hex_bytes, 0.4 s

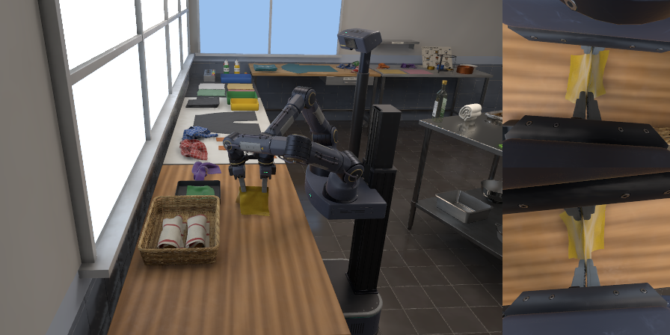R 75 801 1650, -1 100 0, -1 0 100, 3. L -16 800 1650, 21 98 0, 1 0 -100, 3. Base. Camera 905, 1 39 92, 100 -2 0

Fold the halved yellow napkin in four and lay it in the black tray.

7F48B45CD8067FF67CFC38937CE5D0845809674F8D800800800
